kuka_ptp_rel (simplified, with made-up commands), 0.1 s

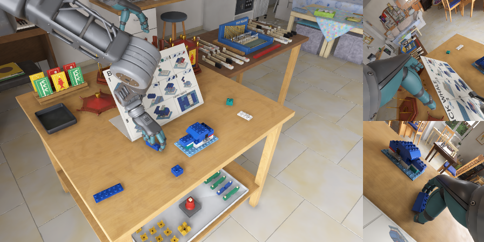R joints 49 35 -111 88 32 -84 160, 365 -270 18, 0 0 -100, 22 -98 0, 72, tips 15 4 124, 23 91 125, 6 91 125, -10 40 66. L joints 69 17 -84 112 34 -97 88, 457 -51 379, 0 0 -100, -100 0 0, 96, tips 15 12 123, 21 -106 124, 4 -106 125, -13 -107 122. Torso joints 537. Base. Camera -53 -931 747, 51 59 -62, 76 -65 0

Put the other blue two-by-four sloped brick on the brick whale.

R: PTP_REL {A1 -0.10, A2 -0.15, A3 0.23, A4 -0.24, A5 0.27, A6 -0.10, A7 0.18}
R: GRIP(66.1)
R: SET_thumb({thumb_x -0.2, thumb_y 6.3, thumb_z 0.1})
R: SET_index({index_x 0.1, index_y -6.1, index_z 0.1})
R: SET_middle({middle_x 0.0, middle_y -5.2, middle_z 0.0})
